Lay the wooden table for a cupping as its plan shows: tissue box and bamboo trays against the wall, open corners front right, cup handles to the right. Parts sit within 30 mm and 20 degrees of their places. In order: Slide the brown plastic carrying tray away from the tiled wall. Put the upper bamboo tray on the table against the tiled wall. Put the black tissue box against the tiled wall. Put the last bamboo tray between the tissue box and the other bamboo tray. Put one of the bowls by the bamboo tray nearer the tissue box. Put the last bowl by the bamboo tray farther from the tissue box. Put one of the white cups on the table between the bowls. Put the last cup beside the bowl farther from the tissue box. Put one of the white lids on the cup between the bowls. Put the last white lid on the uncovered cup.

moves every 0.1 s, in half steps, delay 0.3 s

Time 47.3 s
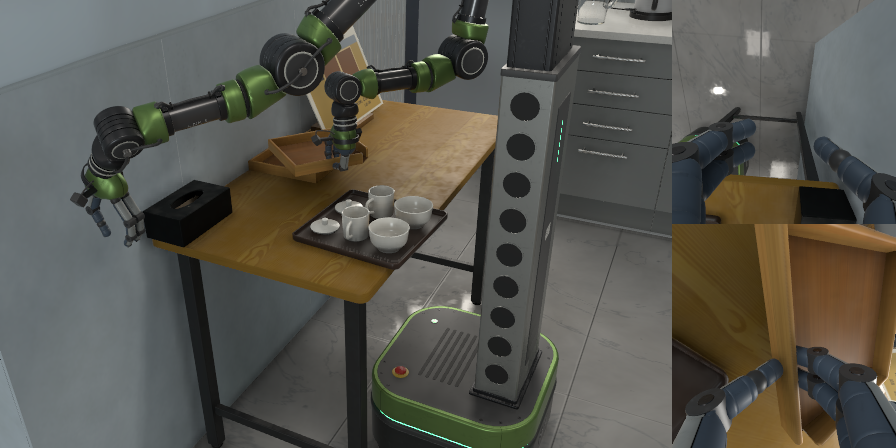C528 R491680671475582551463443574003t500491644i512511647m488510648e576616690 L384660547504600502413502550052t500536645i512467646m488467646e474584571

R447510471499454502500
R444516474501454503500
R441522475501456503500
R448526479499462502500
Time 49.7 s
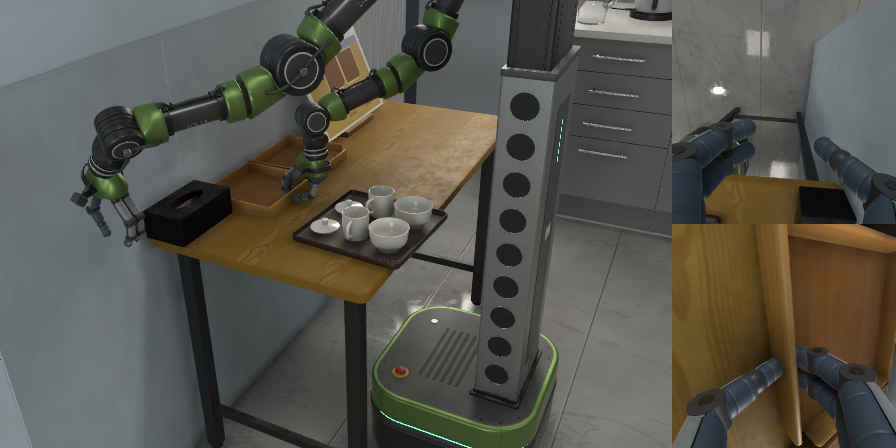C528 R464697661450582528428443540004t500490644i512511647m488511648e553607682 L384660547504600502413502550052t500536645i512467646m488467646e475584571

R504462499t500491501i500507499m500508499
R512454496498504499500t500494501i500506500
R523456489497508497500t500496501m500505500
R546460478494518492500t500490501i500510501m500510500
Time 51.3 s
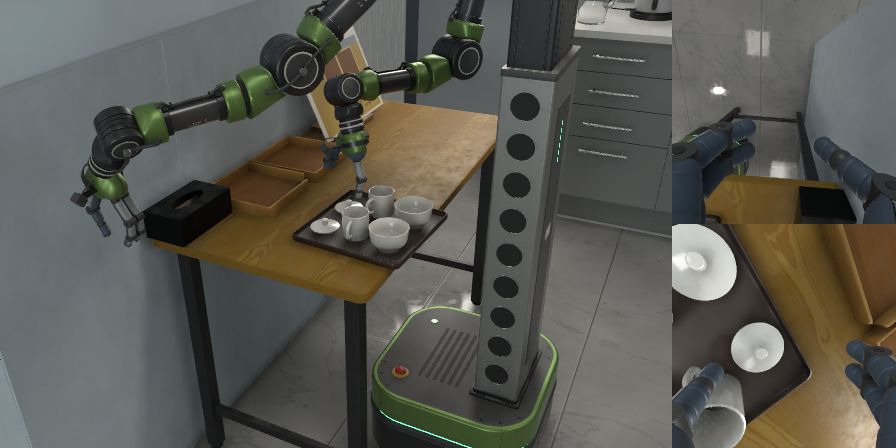C528 R503678641485596525452471583111t500435645i512564646m488563647e578616687 L384660547504600502413502550052t500536645i512467646m488467646e474584571

R600494452479538493500
R600496452479538495500
R597498454479538495500
R584498462482532498500
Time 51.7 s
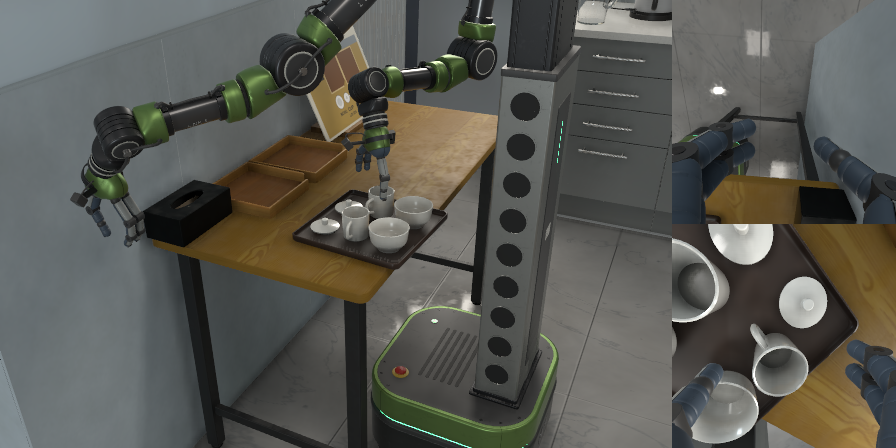C528 R520676632495599515472484595111t500435645i512564646m488564647e589617693 L384660547504600502413502550052t500536645i512467646m488467646e474584571

R566498470485524499500
R540498484490514499500
R519500494
R505500498498502499500
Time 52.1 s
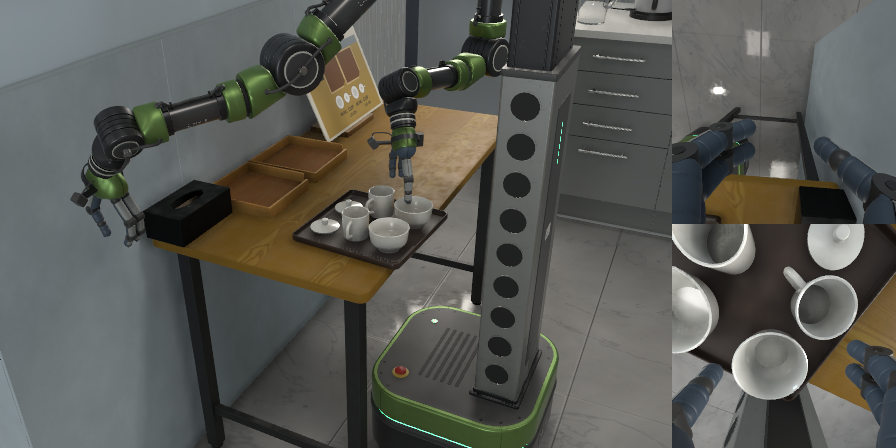C528 R536675624500600504493496600112t500435645i512564646m488564647e597617701 L384660547504600502413502550052t500536645i512467646m488467646e474584571

hold
hold
R504526501
R504554501499500502500
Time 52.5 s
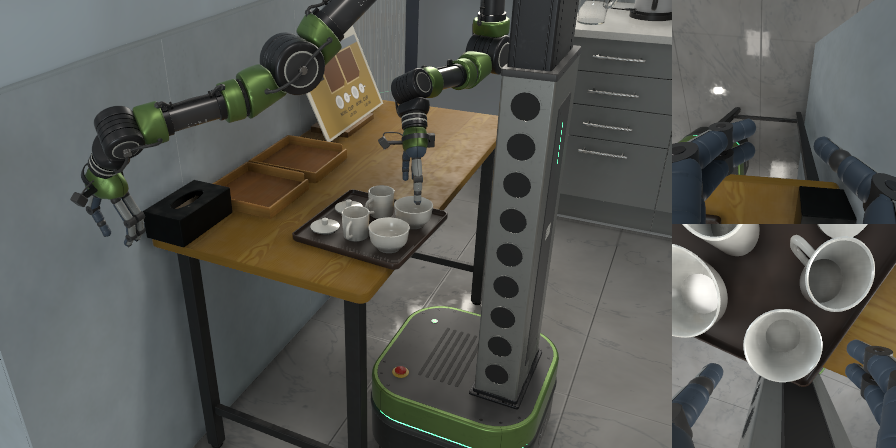C528 R540675622500600501498499600112t500435645i512564646m488564647e598617702 L384660547504600502413502550052t500536645i512467646m488467646e474584571

R504568501
R504562501t500505500i500495500m500496500
R502542501t500513500i500487500m500488500
R502524501m500488500
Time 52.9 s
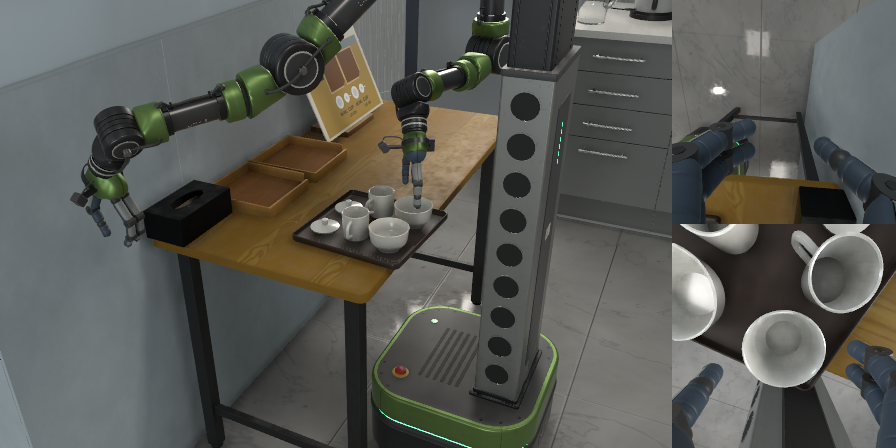C528 R540681622500600501498499600112t500435645i512564646m488564647e598617702 L384660547504600502413502550052t500536645i512467646m488467646e474584571

R502512501t500512500i500487500m500488500
Rt500512500i500487500m500488500
R504504501t500502500i500499500m500499500
R504506501t500506501i500496501m500496501
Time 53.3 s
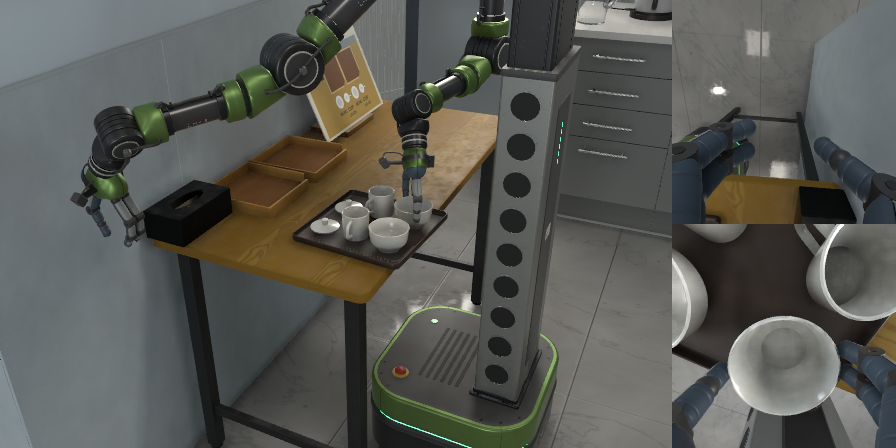C528 R540688622500600501498499600089t500446645i512552646m488553647e598617702 L384660547504600502413502550052t500536645i512467646m488467646e474584571

R502508501t500512501i500492501m500492501
Rt500515500i500488500m500489500
hold
R503498503t500514499i500487500m500488500
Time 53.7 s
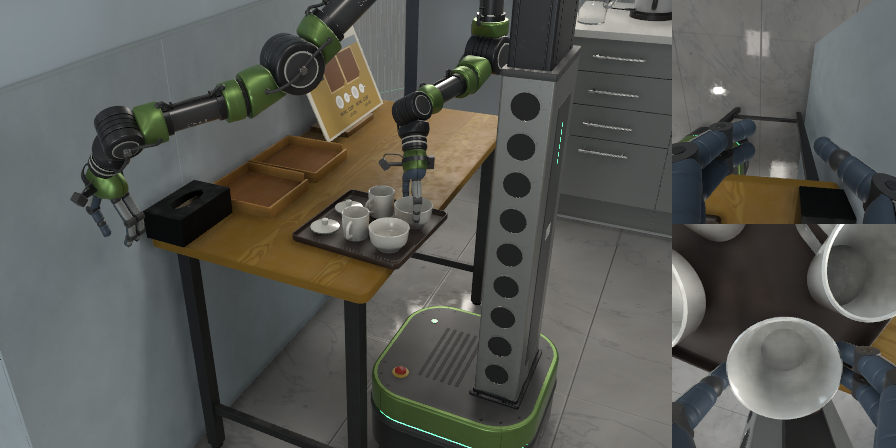C528 R540689622500600501498499600085t500448645i512551646m488551647e598617701 L384660547504600502413502550052t500536645i512467646m488467646e474584571

R503486503
R501470503
R493442502
R482420502
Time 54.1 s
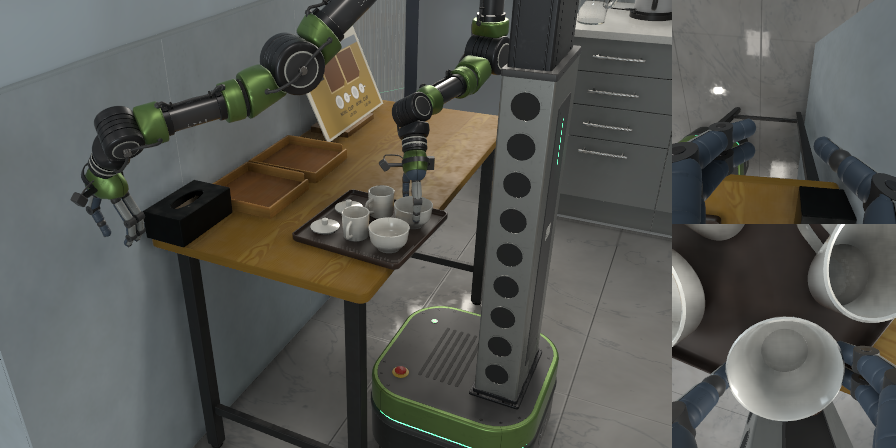C528 R540689622500600501498499600083t500450645i512550646m488550647e598617702 L384660547504600502413502550052t500536645i512467646m488467646e474584571

R458410506
R430416511500498500500
R405438517500496500500
R390464523500494500500
